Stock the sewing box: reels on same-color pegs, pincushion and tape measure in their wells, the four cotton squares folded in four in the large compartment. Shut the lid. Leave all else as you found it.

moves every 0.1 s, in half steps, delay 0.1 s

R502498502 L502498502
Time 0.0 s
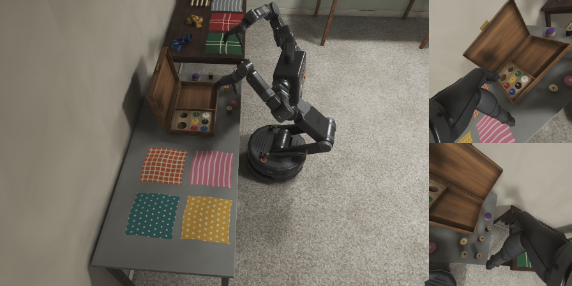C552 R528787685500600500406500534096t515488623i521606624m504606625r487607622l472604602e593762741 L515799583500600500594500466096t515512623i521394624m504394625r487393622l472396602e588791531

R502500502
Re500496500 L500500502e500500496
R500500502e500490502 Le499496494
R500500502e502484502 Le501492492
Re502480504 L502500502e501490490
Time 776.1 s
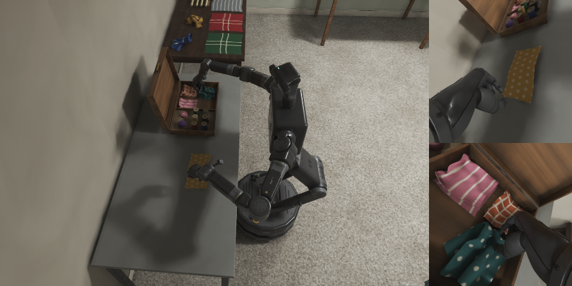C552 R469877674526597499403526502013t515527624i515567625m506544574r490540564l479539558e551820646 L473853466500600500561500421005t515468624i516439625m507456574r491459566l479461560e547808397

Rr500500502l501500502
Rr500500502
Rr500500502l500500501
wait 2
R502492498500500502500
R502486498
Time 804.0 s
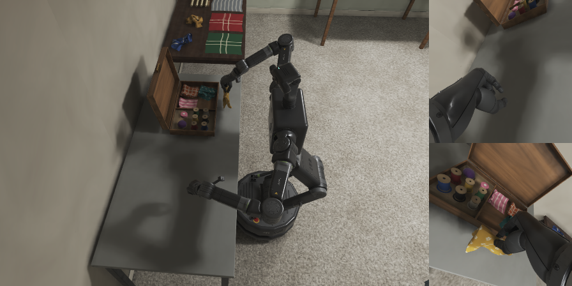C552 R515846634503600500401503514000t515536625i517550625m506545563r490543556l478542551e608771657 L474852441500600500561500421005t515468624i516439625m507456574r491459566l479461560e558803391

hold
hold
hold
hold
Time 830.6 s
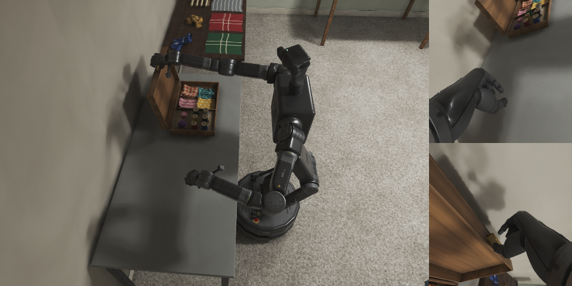C552 R407792631484581556403475507013t515527624i515566625m506543574r490540566l479540559e516772602 L474828441500600500561500421005t515468624i516439625m507456574r491459566l479461560e559790394

hold
R506498503
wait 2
R504498502
hold
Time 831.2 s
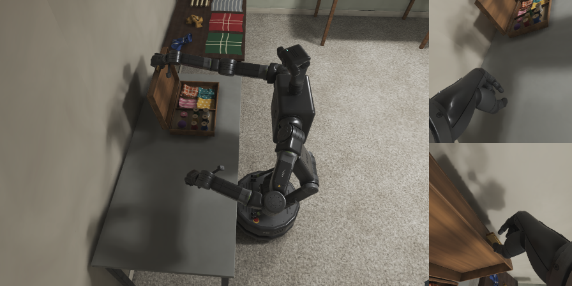C552 R407792632484581556403475507013t515527624i515566625m506543574r490540566l479540559e516772603 L474828441500600500561500421005t515468624i516439625m507456574r491459566l479461560e559790394

hold
R504500502
R504502502
R504506502
R504506502
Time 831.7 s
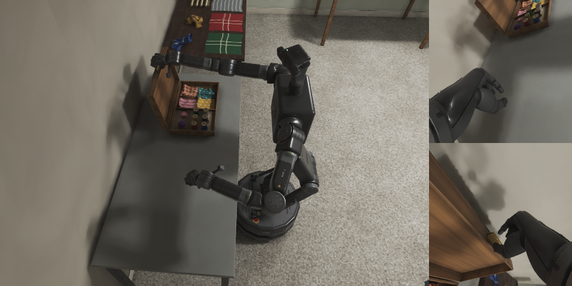C552 R408793631484581556403475507013t515527624i515566625m506543574r490540566l479540559e516773603 L474828441500600500561500421005t515468624i516439625m507456574r491459566l479461560e559790394

R504506502
R504504502
R504504502
R502504502
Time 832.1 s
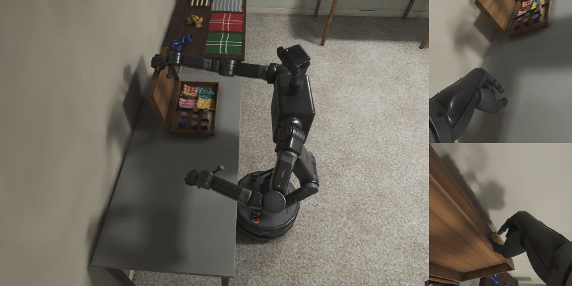C552 R408794631484581556403475507013t515527624i515566625m506543574r490540566l479540559e516774604 L474828441500600500561500421005t515468624i516439625m507456574r491459566l479461560e559790394

R502504504
hold
R504500502
hold
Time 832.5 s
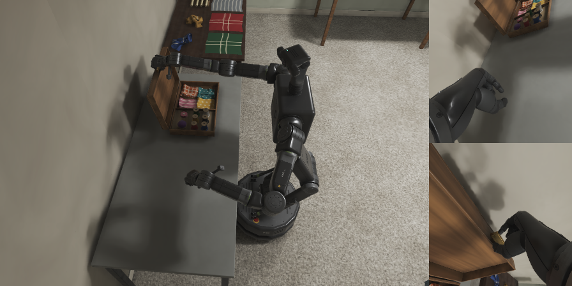C552 R408795631484581556403475507013t515527624i515566625m506543574r490540566l479540559e516774604 L474828441500600500561500421005t515468624i516439625m507456574r491459566l479461560e559790394

hold
Rt500502500i500497500
Rt500504500i501495500
Rt500504500
Rt500504500i500495500
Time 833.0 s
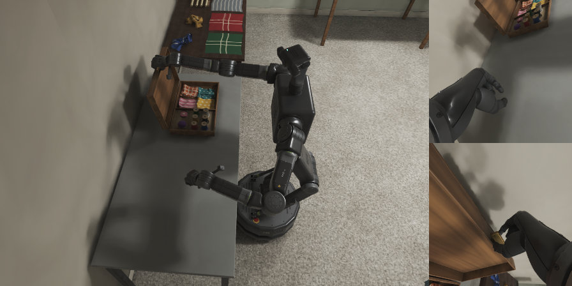C552 R408795631484581556403475507008t515530624i516562625m506543574r490540566l479540559e516775604 L474828441500600500561500421005t515468624i516439625m507456574r491459566l479461560e559790394

Rt500504500i500495500
Rt500504500i500495500
Rt501502500i500500499
Rt501506498i501493498m500500499r500500499
Rt502512496i502487495m500500497r500500497l500500498
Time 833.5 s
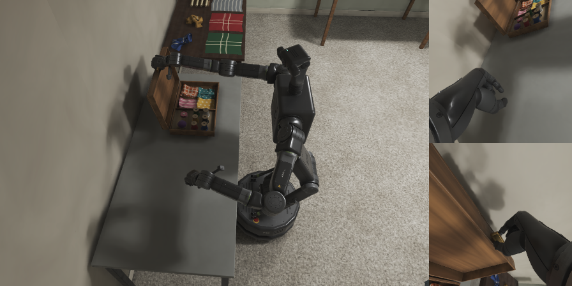C552 R408795631484581556403476507004t514533624i516559626m506544574r490541566l479540559e516775604 L474828441500600500561500421005t515468624i516439625m507456574r491459566l479461560e559790394

Rt502517494i503482493
Rt502514496i502485495m500500497r500500497l501500497
Rt502509497i502491497m500500497r500500497
Rt502507498i501493498m500500497r500500497l501501498
Rm500500497r500500497l500500498
Rm500500497r500500497l500500498
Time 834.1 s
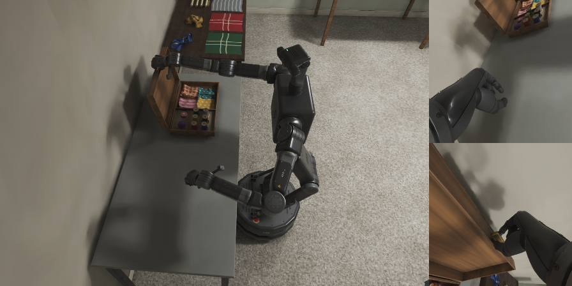C552 R408795631484581556403476507004t514532624i516559625m507544569r490540560l479540555e516774603 L474828441500600500561500421005t515468624i516439625m507456574r491459566l479461560e559790394

Rm500500497l500500498
R506498501498500500500
R510496503496498500500m500500497r500501498l500501499
R518494502
